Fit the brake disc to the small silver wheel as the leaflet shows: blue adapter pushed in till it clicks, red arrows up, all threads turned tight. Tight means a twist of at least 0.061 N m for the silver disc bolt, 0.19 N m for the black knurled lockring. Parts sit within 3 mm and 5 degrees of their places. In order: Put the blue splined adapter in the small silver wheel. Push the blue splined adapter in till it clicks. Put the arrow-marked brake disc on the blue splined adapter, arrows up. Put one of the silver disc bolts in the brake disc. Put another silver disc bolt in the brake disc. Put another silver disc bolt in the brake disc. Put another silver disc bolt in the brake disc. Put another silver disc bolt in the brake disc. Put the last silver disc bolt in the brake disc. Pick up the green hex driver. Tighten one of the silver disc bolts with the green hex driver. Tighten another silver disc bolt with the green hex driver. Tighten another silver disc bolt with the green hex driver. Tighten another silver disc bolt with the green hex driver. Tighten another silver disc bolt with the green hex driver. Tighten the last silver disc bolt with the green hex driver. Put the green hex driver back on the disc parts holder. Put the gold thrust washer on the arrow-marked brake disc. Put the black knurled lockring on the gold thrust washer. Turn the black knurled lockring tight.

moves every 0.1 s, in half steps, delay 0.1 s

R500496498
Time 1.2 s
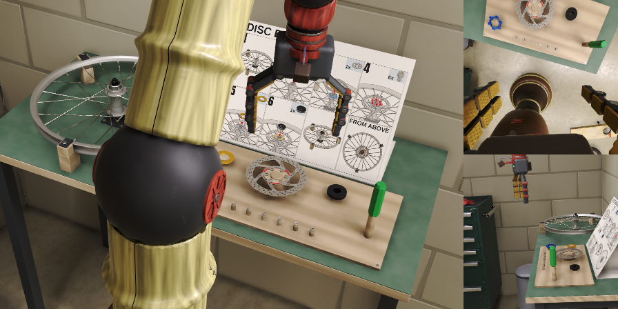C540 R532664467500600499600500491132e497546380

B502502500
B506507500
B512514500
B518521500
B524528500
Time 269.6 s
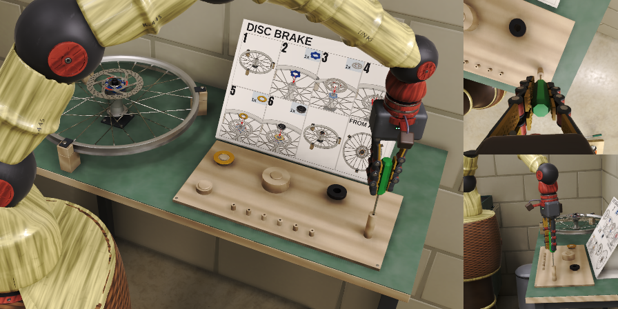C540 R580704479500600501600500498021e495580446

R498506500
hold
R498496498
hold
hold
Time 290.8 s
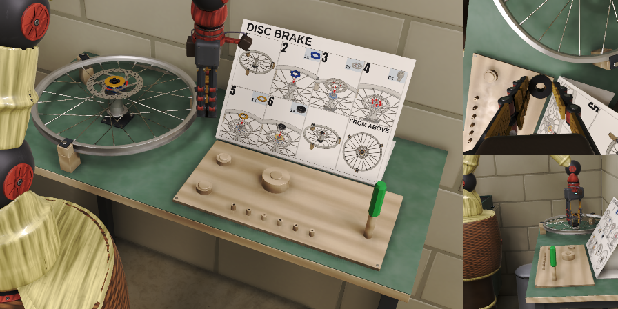C540 R490707550500600500499500600041e451569479

R380474562502428502500
R380476562500428502500
R380478562500428502500
R380480562500428502500
R384482561502428502500
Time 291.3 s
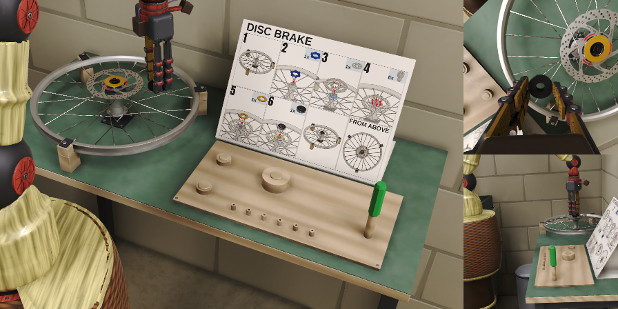C540 R459702566501600499439501580041e436569485

R396490555502436502500
R414500544502448502500
R446514528502466502500
R475522511502482502500
R496516501
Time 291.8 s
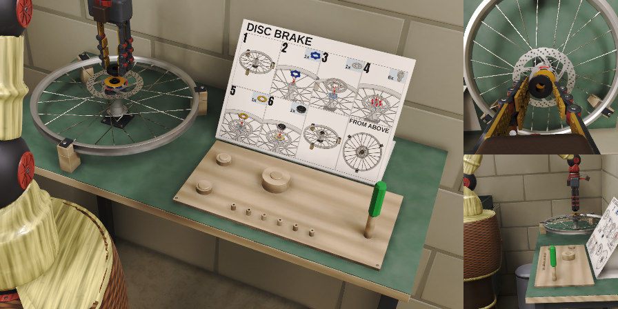C540 R435702578501600499408501540041e425572492

R502504498
hold
hold
hold
hold
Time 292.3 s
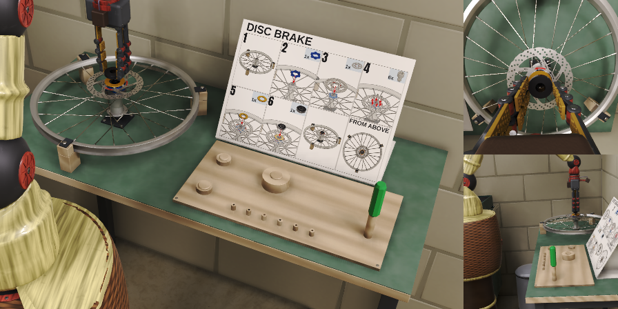C540 R434704579500600500407500538041e425573493

hold
R505496497
hold
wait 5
R503504496
R503512496
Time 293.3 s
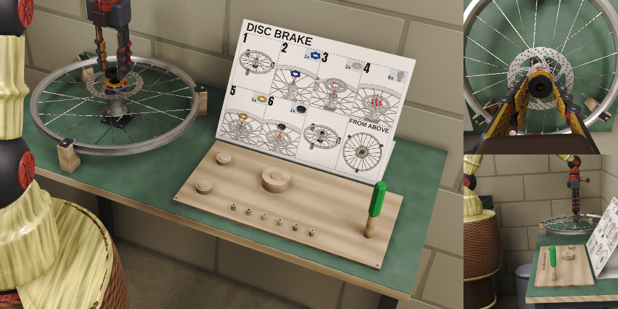C540 R435704579500600500407500538041e425573493

R501514496
R500510498
R500508498
R501510496
hold
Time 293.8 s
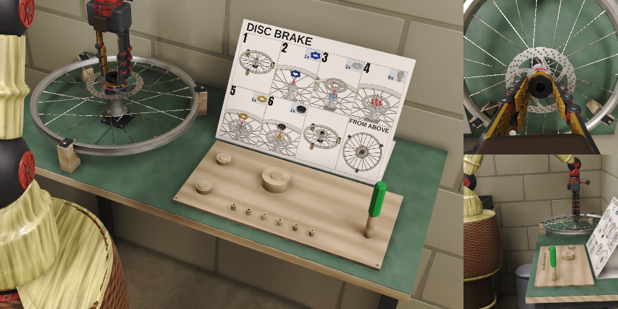C540 R435708579500600500407500538041e425575494

R503502496
hold
hold
R503502496500550500500
R503502496500600500500
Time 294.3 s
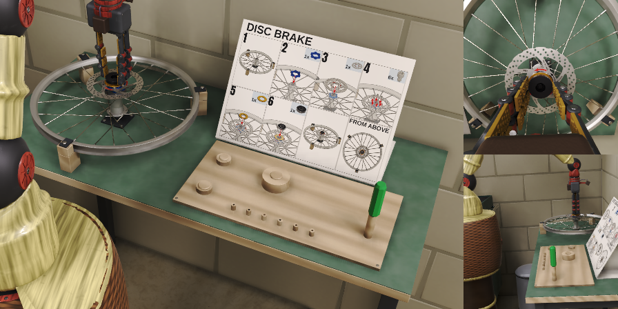C540 R435708579500600500412500548041e425575494

R503500496500626500500
R503500496500626500500
R503500496500628500500
R503500496500628500500
R503500496500628502500
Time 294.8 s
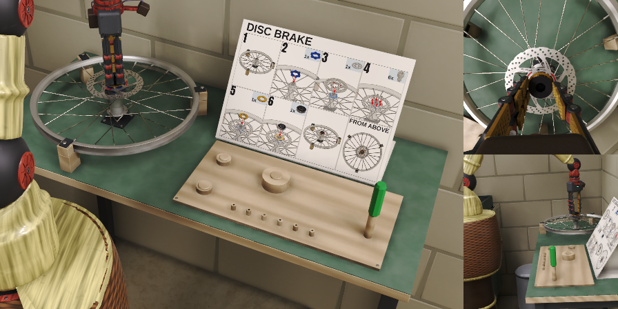C540 R435708579500600500492500600041e425575494

R503500496500628502500
R503500496500628500500
R503500496500628500500
R503500496500628500500
R503500496500628502500
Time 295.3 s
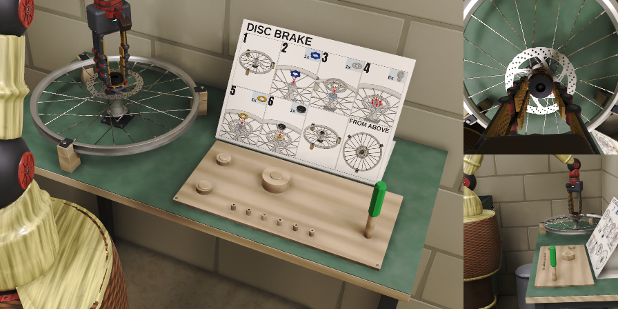C540 R435708579500600500586500551041e425575494

R502500498500628502500
R502500498500628500500
R502500498500628500500
R502500498502628500500
R502500498502630500500
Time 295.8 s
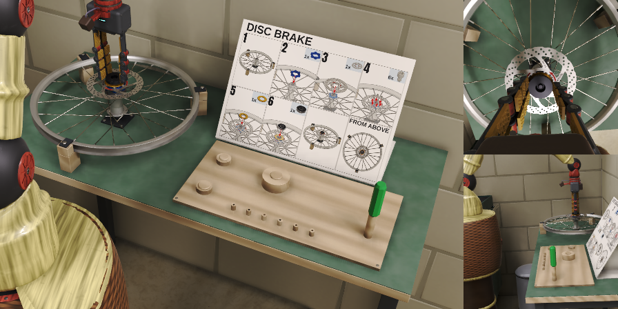C540 R435708579500600500578500437041e425575494

R502500498502630500500
R502500498502628500500
R502500498502628500500
R502500498502628500500
R502500498502628500500
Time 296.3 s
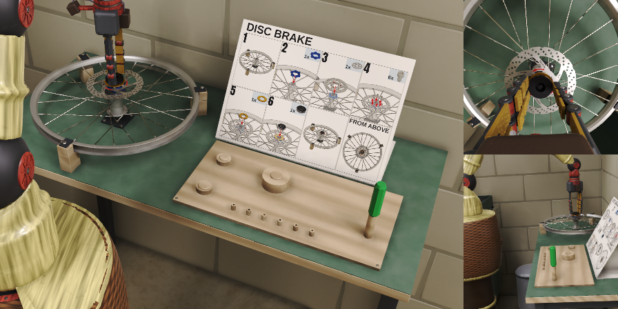C540 R435708579500600499488500401041e425575494

R502500498502628500500
R502500498502628500500
R502500498500628500500
R502500498500620500500
R503500496500578500500
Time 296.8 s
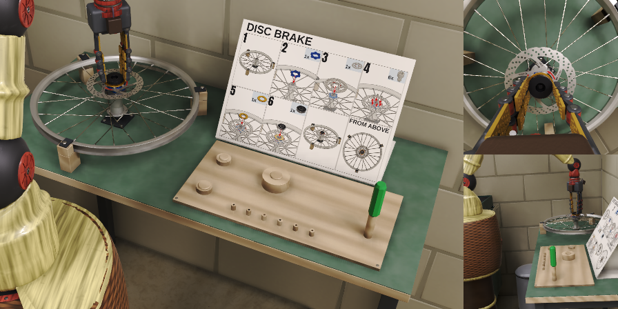C540 R435708579500600499406500467041e425576494

R503500496500534500500
hold
hold
R503500496500500500510
hold
hold
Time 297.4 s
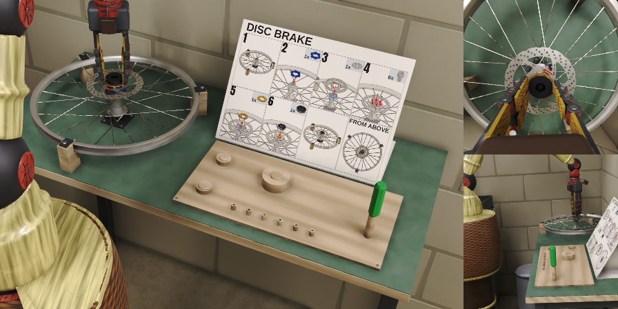C540 R435708579500600500400500490041e425576494

hold
hold
hold
R500496498502492500500
R500496498502450500500
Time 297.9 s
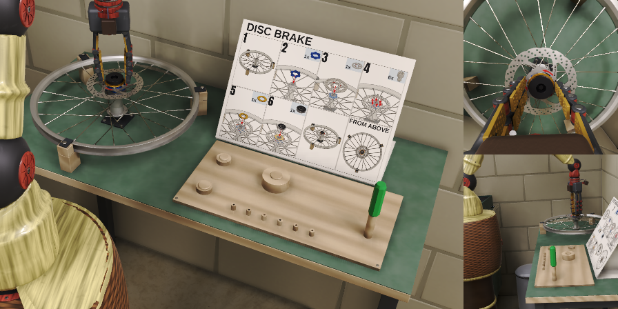C540 R435709579500600500400500490052e425575494

R502494498500404500500
R502494498500378500500
R502496498500374500500
R501498496500374500500
R501496496500374500500
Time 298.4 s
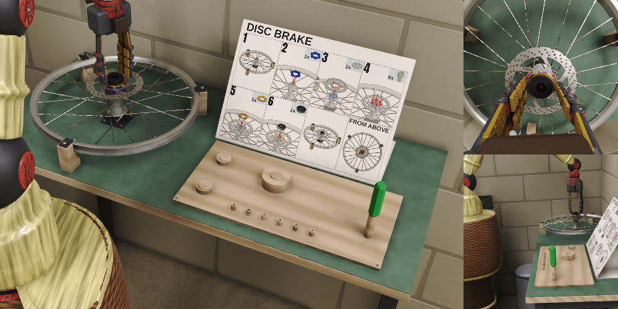C540 R435708579500600500435500424052e425575494

R501496496500374500500
R502496498500374500500
R502498498500374500500
R502498498502372500500
R501498496502372500500
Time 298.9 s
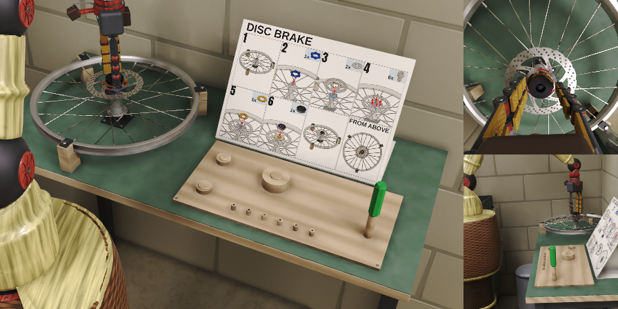C540 R435708579500600500540500408052e425575494

R503496496500374500500
R502494498500374500500
R502496500500374500500
R500498498500374500500
R500498498500374498500
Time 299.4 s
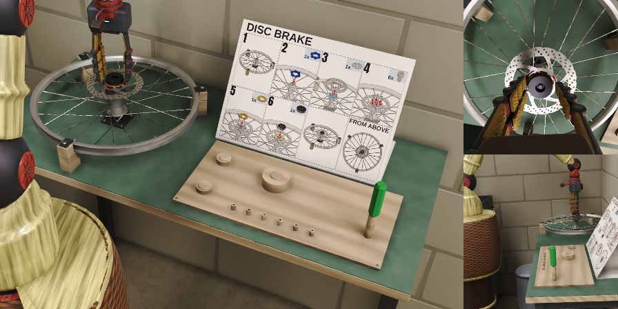C540 R435708579500600500600500507052e426576494

R500496498502374500500
R502496498500372500500
R503496496500372500500
R500498498500374500500
R500496498502374500500
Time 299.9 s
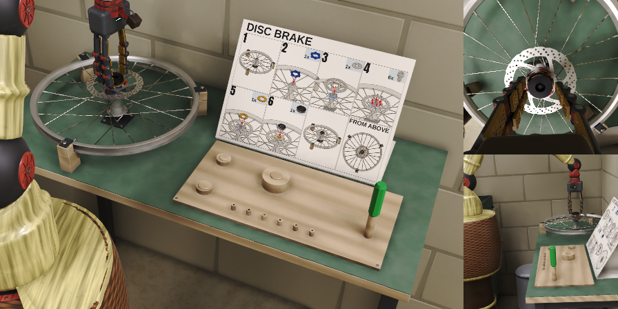C540 R435708579500600499548500588052e425576494

R500496498502374500500
R503496496500374500500
R501498496500374498500
R500498498500374500500
R500496498500382500480
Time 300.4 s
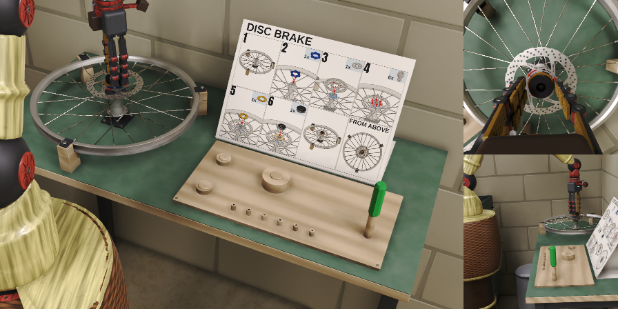C540 R435708579500600500443500582052e425576494

R502496498500422500500
hold
hold
R500496498502500500500
hold
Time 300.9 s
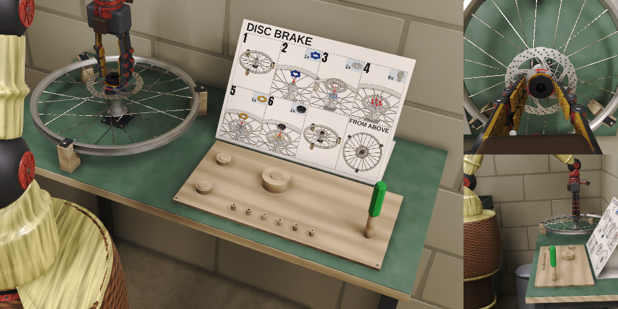C540 R435709579500600499408500538049e425576494

R503496496500500500500
hold
hold
hold
R503496496500508500500
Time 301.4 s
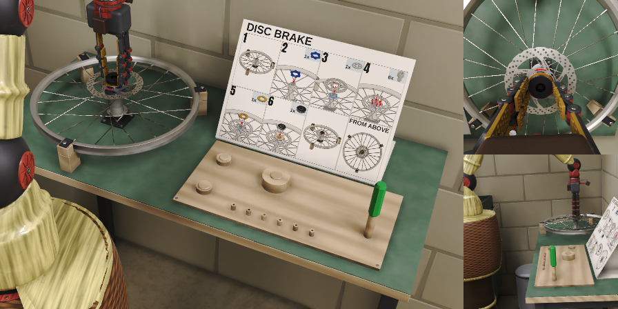C540 R435708579500600500408500538041e425575494

R503496496500550500500
R503496496500596500500
R503496496500622500500
R503496496500626500500
R503496496500628502500
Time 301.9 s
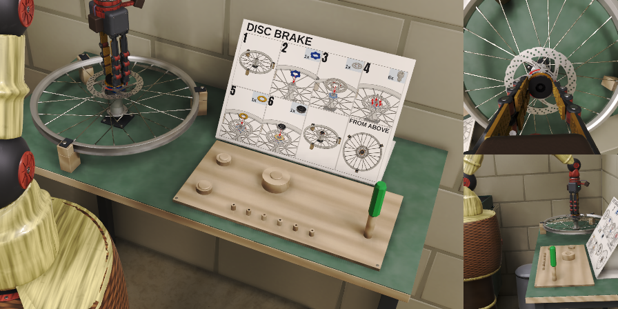C540 R435708579500600500441500580041e425575494

R503496496500628502500
R503496496500628500500
R503496496500626500500
R503496496500626500500
R503496496500628500500
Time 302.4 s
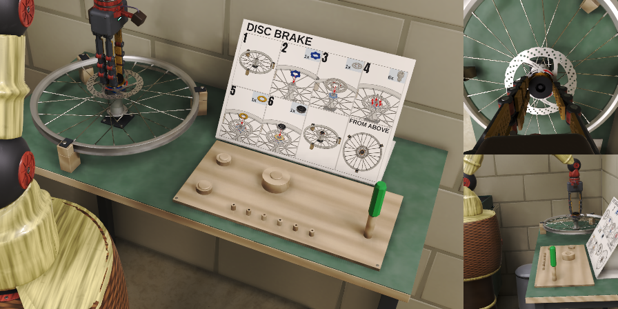C540 R435709579500600500546500589041e425575494

R502496498500628500500
R502496498500626500500
R502496498500626500500
R502496498500626500500
R502496498500628500500
